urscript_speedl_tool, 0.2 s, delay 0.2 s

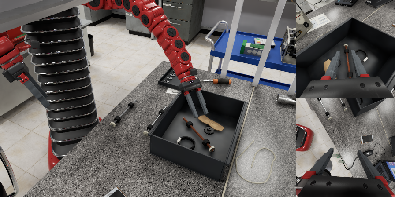R -332 449 605, 43 90 -5, 45 -26 -86, 80. L 214 603 721, 32 64 -69, -92 4 -39, 36. Camera 732, 0 59 80, 100 -1 0

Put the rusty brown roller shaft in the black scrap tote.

speedl(in_tool([0.001, -0.001, 0.000, 0.00, 0.00, 0.00]), a=5) # right
rq_move(0) # right
speedl(in_tool([0.033, 0.009, -0.074, -0.16, 0.12, 0.07]), a=5) # left
rq_move(0) # left
